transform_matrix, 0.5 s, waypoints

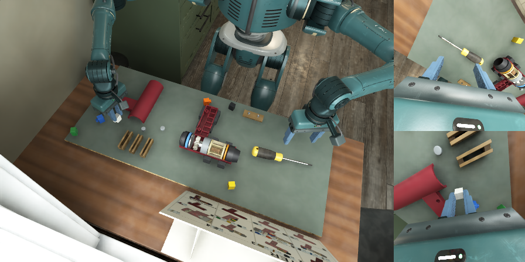R 551 -330 61, 0 0 -100, 98 -20 0, 19. L 477 260 156, 0 0 -100, 44 -90 1, 72. Base. Camera 973 99 839, -51 -16 -85, -36 93 3
right matrix: 0.195 0.981 -0.002 0.551 0.981 -0.195 0.003 -0.330 0.002 -0.003 -1.000 0.061; gripper: 0.019
left matrix: 0.897 0.442 0.003 0.477 0.442 -0.897 -0.004 0.260 0.001 0.005 -1.000 0.156; gripper: 0.072
base: 0.000 0.000 0.000

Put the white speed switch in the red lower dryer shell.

right matrix: -0.291 0.957 0.001 0.525 0.957 0.291 0.003 -0.247 0.003 0.002 -1.000 0.100; gripper: 0.015
left matrix: 0.897 0.442 0.003 0.477 0.442 -0.897 -0.005 0.261 0.000 0.005 -1.000 0.156
base: 0.000 0.000 0.001
